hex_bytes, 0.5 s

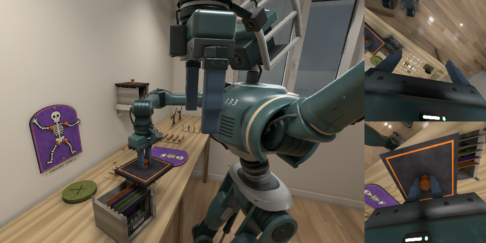R -132 350 604, 0 100 0, -54 0 -84, 24. L 26 63 264, 0 100 0, 14 0 -99, 110. Base. Camera 537, 1 29 96, 100 -3 0

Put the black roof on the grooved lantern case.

809A59895800800800FFF800800800800800800000800800800
